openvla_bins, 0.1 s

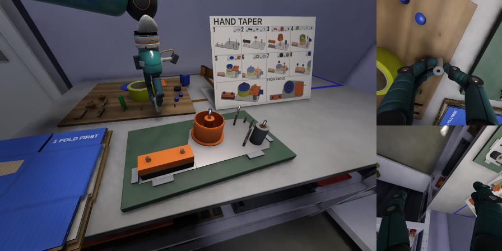R 331 -19 -9, 26 58 77, -66 -48 58, 126, tips 0 -75 146, 12 74 147, -12 74 147. L -102 -85 416, 0 77 64, 46 57 -68, 11, tips 0 15 145, 12 -12 147, -12 -14 147. Base. Head 28 40. Camera 255, 0 -77 -64

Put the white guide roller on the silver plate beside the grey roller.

128 128 128 128 128 128 255 128 128 128 128 128 128 128 128 128 128 124 124 128 128 128 0 128 128 128 128 128 128 128 128 128 128 128 128 128 128
